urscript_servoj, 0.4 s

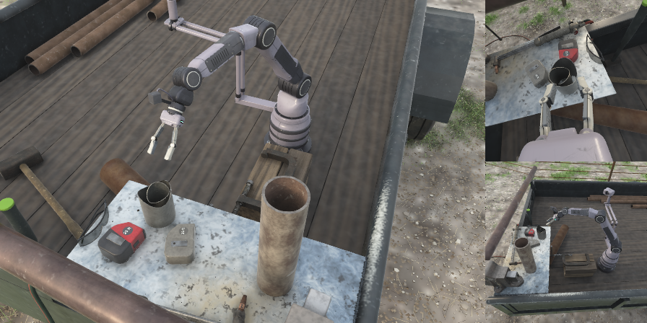R joints 20 33 67 23 33 148, 624 -188 1037, 76 -6 -65, -5 -100 2, 37. Camera 1220 271 1735, -65 -26 -71, -37 93 0
servoj([0.3574, 0.5799, 1.1676, 0.3992, 0.5818, 2.5843])
rq_move(151)

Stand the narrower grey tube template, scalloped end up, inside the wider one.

servoj([0.3603, 0.5668, 1.1785, 0.4008, 0.5860, 2.5815])
rq_move(90)
